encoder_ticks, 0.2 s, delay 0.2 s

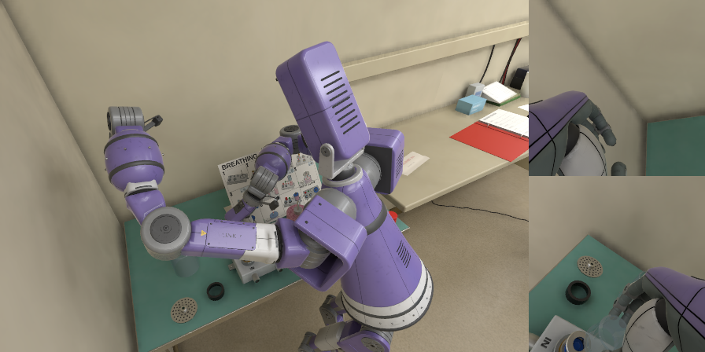R joints 102 16 -88 124 53 -73 56, 339 127 156, 0 0 -100, 56 83 0, 36, tips 15 21 124, 23 73 125, 6 72 125, -10 43 56. L joints 131 45 -75 75 78 -89 29, 599 263 424, 0 0 -100, -100 0 0, 12, tips 17 -28 106, 17 -66 108, 6 -43 74, -10 -41 66. Torso joints 470. Base. Camera -140 592 910, 48 -63 -61, -82 -57 -7
3210,2227,1051,3464,2652,1220,2680,36,15,21,124,23,73,125,6,72,125,-10,43,56,3537,2559,1192,2906,2932,1037,2376,12,17,-28,106,17,-66,108,6,-43,74,-10,-41,66,470,0,0,2048

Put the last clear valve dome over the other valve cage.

3205,2198,1048,3495,2629,1183,2731,21,16,33,122,23,67,124,6,68,124,-10,42,56,3537,2559,1192,2906,2932,1037,2376,12,17,-27,106,18,-66,108,6,-43,74,-10,-40,65,470,0,0,2048
